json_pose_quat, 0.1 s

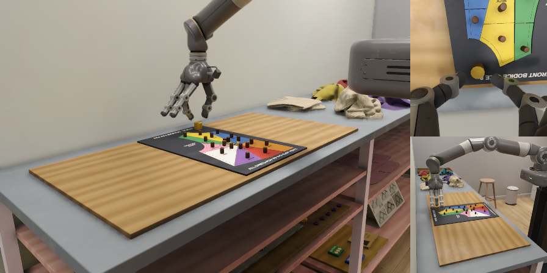R 815 -23 76, 0 5 -100, -5 100 5, 39, tips 0 -32 176, 30 124 157, 0 30 178, -30 119 162. Base. Camera -153 670 315, 77 -58 -26, -60 -80 -3
{"arm": {"position": [0.815, -0.023, 0.076], "rotation": [0.001, 0.026, -0.999, -0.027], "gripper": 0.039, "thumb": [0.000, -0.032, 0.176], "index": [0.030, 0.124, 0.157], "middle": [0.000, 0.030, 0.178], "ring": [-0.030, 0.119, 0.162]}, "base": [0.000, 0.000, 0.000]}

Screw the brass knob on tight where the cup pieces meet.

{"arm": {"position": [0.816, -0.023, 0.068], "index": [0.030, 0.124, 0.158], "ring": [-0.030, 0.124, 0.157]}}
